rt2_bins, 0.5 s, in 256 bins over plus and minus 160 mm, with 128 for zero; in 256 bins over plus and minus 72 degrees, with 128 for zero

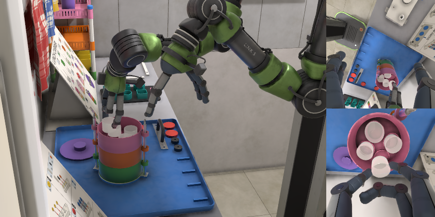R 598 39 194, 19 8 -98, -21 98 4, 9, tips 0 -25 145, 12 25 148, -12 -22 98. L 441 200 306, 0 0 -100, 93 37 0, 126, tips 0 79 143, 12 -78 144, -12 -79 144. Base. Camera 660 1103 761, -18 -87 -45, -98 19 2

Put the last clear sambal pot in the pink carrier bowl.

0 128 129 115 128 128 128 255 128 128 128 128 128 128 128 128 128 128 128 128 128 128 128 0 128 128 128 128 128 128 128 128 128 128 128 128
